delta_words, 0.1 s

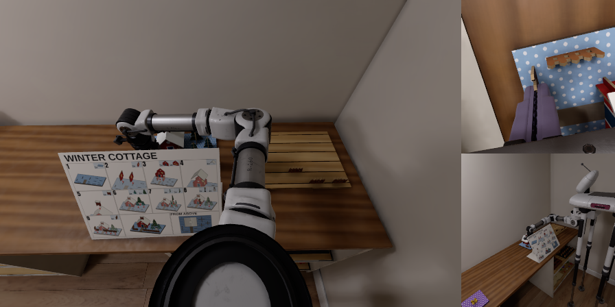R -294 625 422, 0 100 0, -11 0 99, 2. Base. Head 0 53. Camera 666, 0 80 61, 100 0 0

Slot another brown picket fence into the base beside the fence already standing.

R right 0 tipaway 0 open 16 B500500500
